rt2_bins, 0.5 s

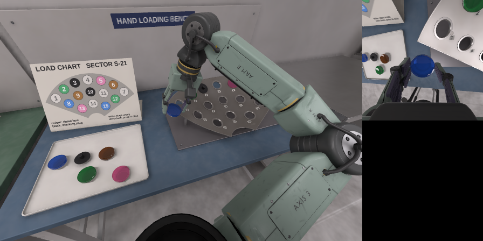R 634 24 1040, 13 28 -95, 21 -95 -25, 56. Base. Head 0 42. Camera 239 0 1336, 74 0 -67, 0 -100 0

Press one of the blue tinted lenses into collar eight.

0 173 46 100 148 121 121 155 128 128 128 128 128
